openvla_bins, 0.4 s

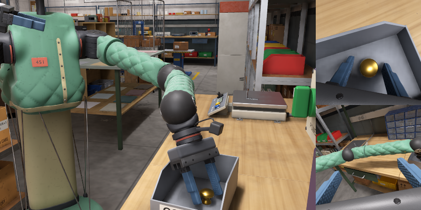R -318 -219 836, 91 17 38, 31 32 -89, 110. L 112 202 700, 30 93 -19, -82 15 -55, 55. Camera 401, -1 -97 -26

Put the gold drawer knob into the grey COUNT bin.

128 128 128 128 128 128 255 121 92 128 118 130 122 140
